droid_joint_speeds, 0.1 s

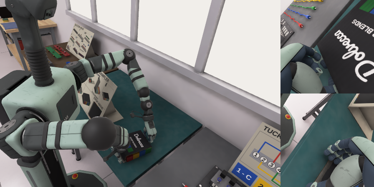R joints 114 7 39 115 11 -13 -116, 337 -3 891, 17 -9 -98, -58 79 -17, 59, tips 13 4 104, 18 75 106, 3 74 105, -11 75 101. L joints 105 42 39 103 9 -6 -79, 472 140 880, -13 -11 -98, -61 79 0, 9, tips 14 -24 91, 15 -55 92, 5 -36 62, -8 -34 56. Torso joints 790. Base. Camera 486 -536 1689, -8 81 -59, 99 14 6

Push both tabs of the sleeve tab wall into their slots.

[-0.04, -0.02, -0.01, -0.03, -0.01, 0.01, -0.01, 0.27, 0.000, 0.000, 0.000, 0.000, 0.000, 0.000, 0.000, 0.000, 0.000, 0.000, 0.000, 0.000, 0.00, 0.00, 0.00, 0.00, 0.00, 0.00, 0.00, 0.88, 0.000, 0.000, 0.000, 0.000, 0.000, 0.000, 0.000, 0.000, 0.000, 0.000, 0.000, 0.000, 0.000, 0.000, 0.000, 0.00]
